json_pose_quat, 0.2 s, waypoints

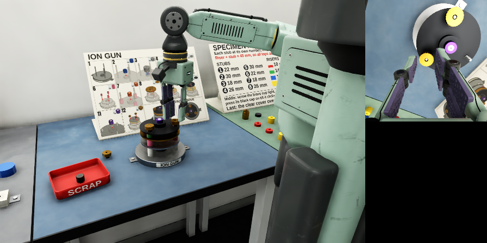R 647 81 136, 0 0 -100, 80 60 0, 30. Base. Camera -15 299 418, 86 -31 -40, -34 -94 1
{"arm": {"position": [0.647, 0.081, 0.136], "rotation": [0.000, -0.448, -0.894, -0.002], "gripper": 0.030}, "base": [0.000, 0.000, 0.000]}

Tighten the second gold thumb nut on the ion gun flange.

{"arm": {"position": [0.647, 0.081, 0.137], "rotation": [0.000, -0.217, -0.976, 0.000]}}
